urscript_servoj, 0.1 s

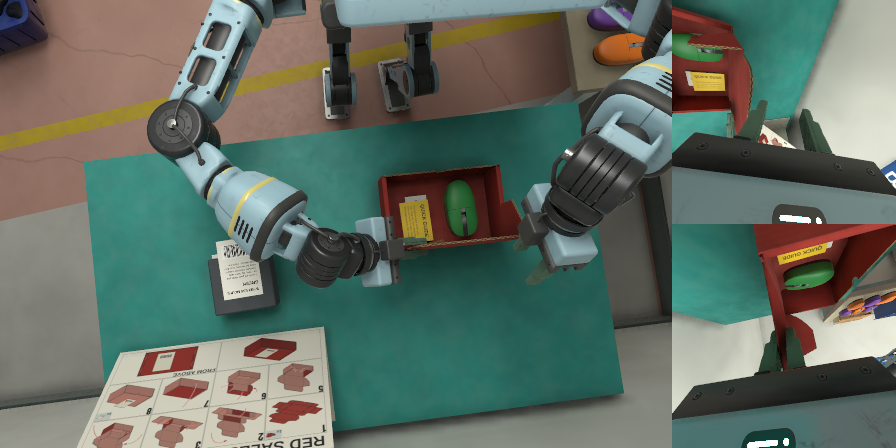R joints 129 35 -83 82 -48 60 -51, 605 -49 965, 1 82 -57, -100 1 -1, 8. L joints 160 17 -94 67 -79 85 -39, 647 82 1117, 47 -12 -88, 88 2 47, 46. Torso joints 273. Base. Camera 603 -208 1869, -6 2 -100, 13 99 1
servoj([2.2579, 0.6182, -1.4564, 1.4303, -0.8424, 1.0386, -0.8855]) # right
rq_move(236) # right
servoj([2.7878, 0.3020, -1.6466, 1.1744, -1.3758, 1.4816, -0.6806]) # left
rq_move(149) # left
set_torso([0.273])
set_base([0.000, 0.000, 0.0000])

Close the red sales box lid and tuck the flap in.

servoj([2.2603, 0.6179, -1.4575, 1.4307, -0.8438, 1.0373, -0.8811]) # right
rq_move(244) # right
servoj([2.7580, 0.3598, -1.5682, 1.3475, -1.5840, 1.4535, -0.5592]) # left
